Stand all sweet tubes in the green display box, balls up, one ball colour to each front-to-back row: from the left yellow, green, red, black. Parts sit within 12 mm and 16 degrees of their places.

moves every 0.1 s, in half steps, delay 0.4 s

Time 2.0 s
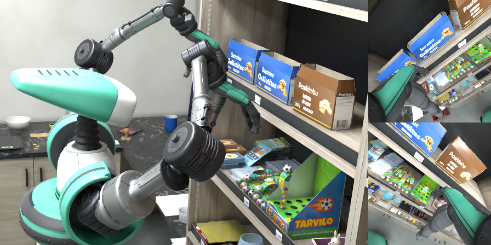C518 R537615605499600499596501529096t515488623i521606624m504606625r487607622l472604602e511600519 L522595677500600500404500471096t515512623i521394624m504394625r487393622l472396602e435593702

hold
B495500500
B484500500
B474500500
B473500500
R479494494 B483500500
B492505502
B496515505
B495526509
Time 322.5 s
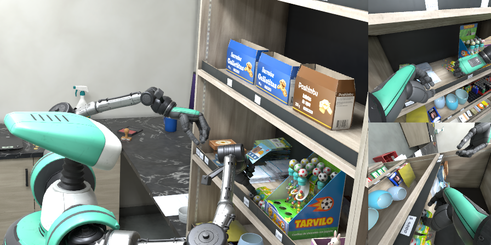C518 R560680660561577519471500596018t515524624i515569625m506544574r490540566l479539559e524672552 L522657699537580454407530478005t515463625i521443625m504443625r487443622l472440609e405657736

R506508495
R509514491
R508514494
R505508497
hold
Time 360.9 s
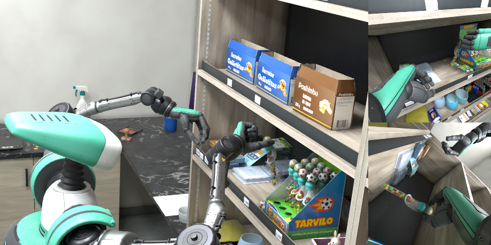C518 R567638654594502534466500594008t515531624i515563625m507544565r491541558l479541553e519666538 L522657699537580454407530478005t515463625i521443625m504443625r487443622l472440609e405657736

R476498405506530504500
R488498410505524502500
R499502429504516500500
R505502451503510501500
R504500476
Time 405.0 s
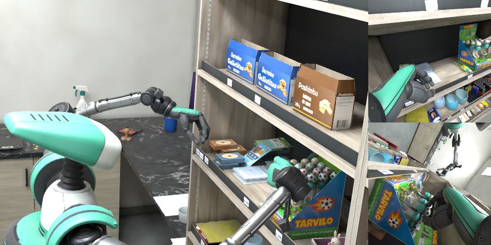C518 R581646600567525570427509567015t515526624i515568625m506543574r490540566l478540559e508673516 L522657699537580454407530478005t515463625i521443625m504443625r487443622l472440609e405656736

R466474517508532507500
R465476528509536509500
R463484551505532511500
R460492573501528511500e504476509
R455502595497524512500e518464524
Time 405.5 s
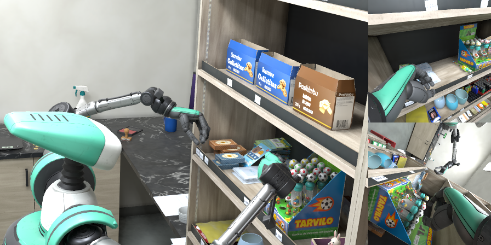C518 R575641596573525564433506574018t515524624i515570625m506543574r490540566l478540559e502674510 L522656699537580454407530478005t515463625i521443625m504443625r487443622l472440609e405656736

R453506605495524513500e526456536
R453510609495522513500
R456512606495522513500
R466518590495522518500
R481526567493522523500
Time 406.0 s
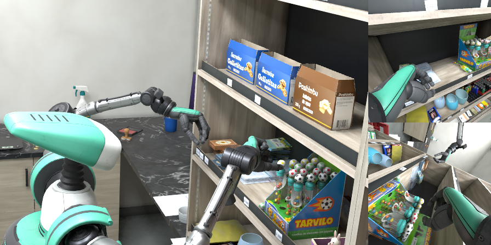C518 R566639610585531543455499590018t515524624i515570625m506543574r490540566l478540559e501669510 L522657699537580454407530478005t515463625i521443625m504443625r487443622l472440609e405656736

R499538538494520529500
R511546519494518534500
R518550509495518536500e511488528
R520552508495518536500e510490526
R518552509495516536500e511492528
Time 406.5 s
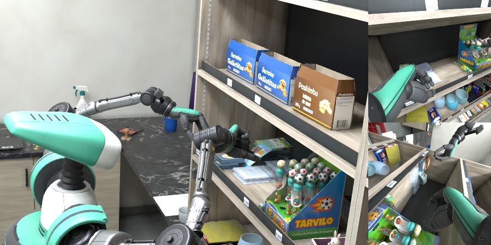C518 R556643633586545524474499596018t515524624i515570625m506543574r490540566l478540559e509658525 L522657699537580454407530478005t515463625i521443625m504443625r487443622l472440609e405656736

R520552508494516534500
R521554507496512524500
R522556505499508516500
R520548499499504507500
R514534497
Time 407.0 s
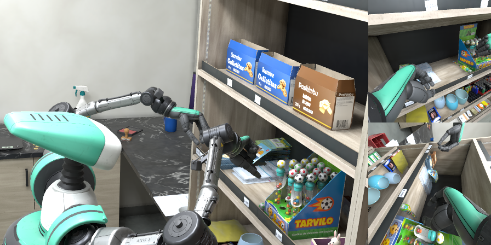C518 R559657636571570509490498599018t515524624i515570625m506543574r490540566l478540559e513655533 L522657699537580454407530478005t515463625i521443625m504443625r487443622l472440609e405656736

R506518499
hold
hold
hold
R500498500
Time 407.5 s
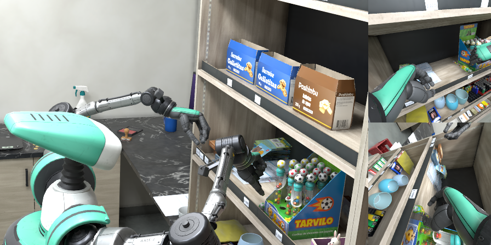C518 R564670637561579502496500600018t515524624i515570625m506543574r490540566l478540559e515658535 L523657699537580454407530478005t515463625i521443625m504443625r487443622l472440609e405656736

R503500501501506502500
R507502505501514502500
R511508508501524502500
R512512510502530504500
R512514510502534504500
R511514508500534504500e502482528
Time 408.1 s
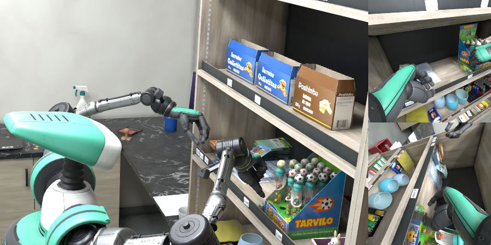C518 R564671637561579502497500600018t515524624i515570625m506543574r490540566l478540559e516658535 L522657699537580454407530478005t515463625i521443625m504443625r487443622l472440609e405656736

R509516509500534504500e502480532
R509514509502534504500e502482532
R511516508501532502500e502484532
R510518506501526502500e504492527
R506518504501516502500
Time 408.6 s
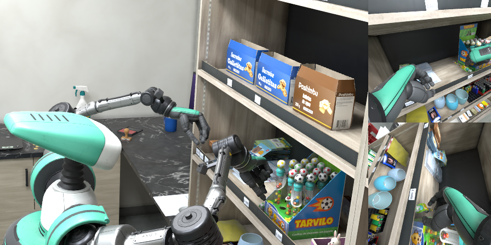C518 R567674638557581487523499597018t515524624i515570625m506543574r490540566l478540559e517655541 L522657699537580454407530478005t515463625i521443625m504443625r487443622l472440609e405656736

R504518500500508500500
R502514499500494500500
R496506502500480500500
R493500503500468500500
R491500504500464500500
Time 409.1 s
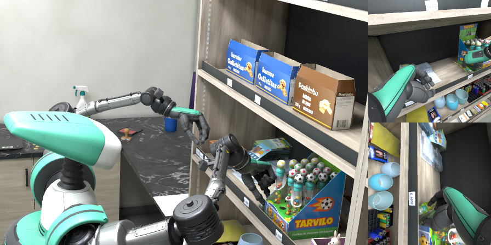C518 R569679640550583475545500589018t515524624i515570625m506543574r490540566l478540559e517652548 L522656699538580454407531478005t515463625i521443625m504443625r487443622l472440609e405656736

R491500504500464500500
R491500504500464500500
R492500506500464500500
R493500503500464500500e499512485
R493500503500464500500
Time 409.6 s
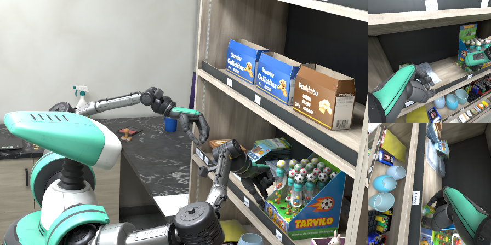C518 R568680641554583484529500596018t515524624i515570625m506543574r490540566l478540559e518656544 L522657699537580454407530478005t515463625i521443625m504443625r487443622l472440609e405656736

R494498501500464500500
R496502500501472502500
R500508496
R505512491
R505514493
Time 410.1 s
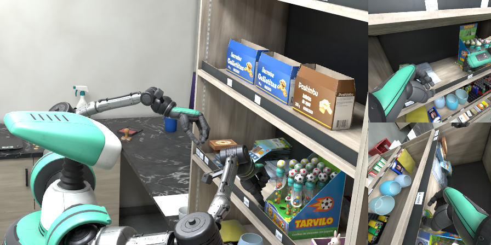C518 R566680643556583501498500600018t515524624i515570625m506543574r490540566l478540559e518660540 L522657699537580454407530478005t515463625i521443625m504443625r487443622l472440609e405656736

R505512496
hold
hold
R500500500
Rt500505500i499495500
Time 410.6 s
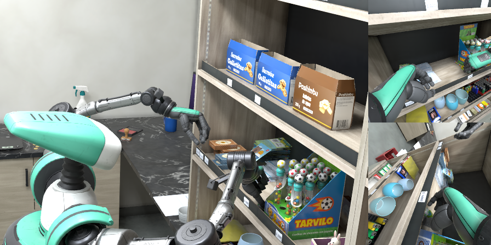C518 R567682642555583508486499599018t515524624i515570625m506543574r490540566l478540559e518663538 L522657699537580454407530478005t515463625i521443625m504443625r487443622l472440609e405656736

hold
Ri500495500
Rt500503500i501494500
Rt500503500i501494500
Rt501500500i500498499
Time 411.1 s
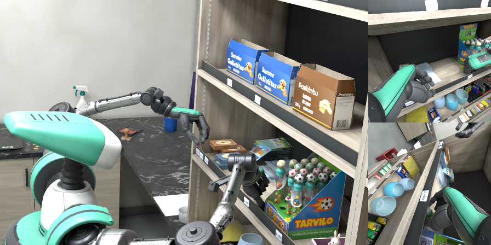C518 R567683642555583508486499599017t515524624i515569626m506543574r490540566l478540559e518664538 L522657699537580454407530478005t515463625i521443625m504443625r487443622l472440609e405656736

Rr500500499
Rm500500499l501500499
Rt500501500r500500498
hold
Rm500500499
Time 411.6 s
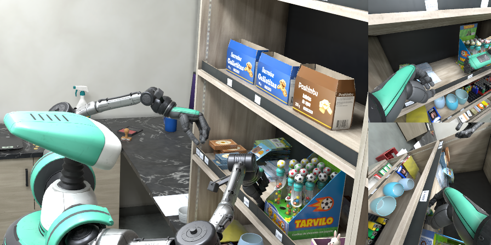C518 R567683642555583508486499599010t515528624i515564626m506543574r490540566l478540559e518664538 L522657699537580454407530478005t515463625i521443625m504443625r487443622l472440609e405656736

hold
hold
Rt500501500
Rt500499500i500501500
hold
